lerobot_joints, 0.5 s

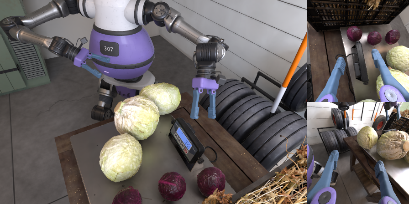R joints 78 33 -88 112 -64 30 -35, 386 78 209, -13 91 -40, 99 9 -10, 97. L joints 42 66 -19 92 -124 77 58, 580 556 237, 63 15 -76, 62 -68 38, 72. Torso joints 202. Camera 1106 522 739, -71 -20 -67, -29 96 2
{"right_j1.pos": 77.9, "right_j2.pos": 32.7, "right_j3.pos": -87.9, "right_j4.pos": 111.8, "right_j5.pos": -64.1, "right_j6.pos": 29.7, "right_j7.pos": -34.8, "right_grip.pos": 97, "left_j1.pos": 41.6, "left_j2.pos": 66.4, "left_j3.pos": -18.9, "left_j4.pos": 92.2, "left_j5.pos": -123.6, "left_j6.pos": 77.2, "left_j7.pos": 58.3, "left_grip.pos": 72, "t1.pos": 201.7}

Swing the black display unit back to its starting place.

{"right_j1.pos": 78.9, "right_j2.pos": 35.3, "right_j3.pos": -86.5, "right_j4.pos": 113.8, "right_j5.pos": -63.2, "right_j6.pos": 31.6, "right_j7.pos": -35.1, "right_grip.pos": 100, "left_j1.pos": 40.5, "left_j2.pos": 62.6, "left_j3.pos": -22.5, "left_j4.pos": 90.9, "left_j5.pos": -131.1, "left_j6.pos": 72.5, "left_j7.pos": 58.4, "left_grip.pos": 72, "t1.pos": 201.7}
